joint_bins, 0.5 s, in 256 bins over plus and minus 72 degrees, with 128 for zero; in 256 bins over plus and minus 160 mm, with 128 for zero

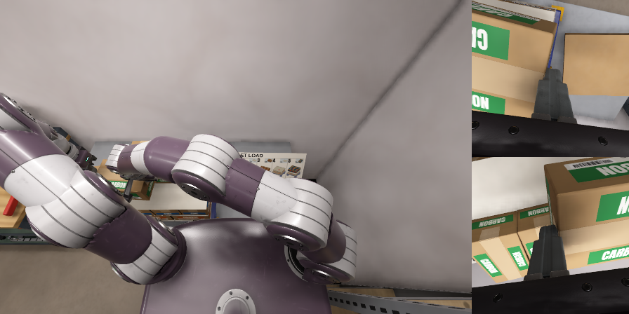R joints -68 37 26 62 -15 42 77, 300 308 477, 26 16 -95, -4 99 15, 0. L joints 51 24 20 95 2 43 -53, 307 497 481, 0 -5 -100, 1 100 -5, 0. Torso joints 926. Base. Head 0 58. Camera 2 5 1087, 53 0 -85, 0 -100 0

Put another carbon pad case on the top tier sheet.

127 127 128 128 127 128 129 0 129 127 128 129 128 128 127 0 128 122 128 128 128 128
